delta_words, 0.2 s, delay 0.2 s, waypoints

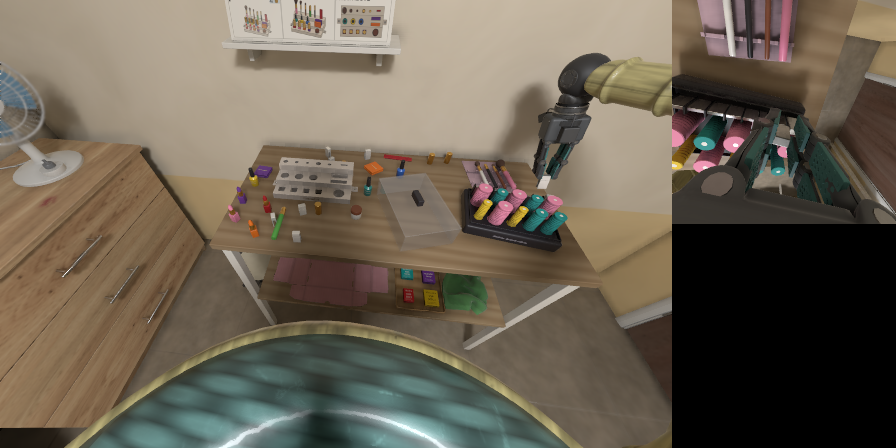R 597 435 561, 13 96 -24, 94 -20 -27, 21. Camera 582, 0 77 64, 100 0 0

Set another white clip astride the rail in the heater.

R right 6 down 6 away 1 tipright 1 close 9
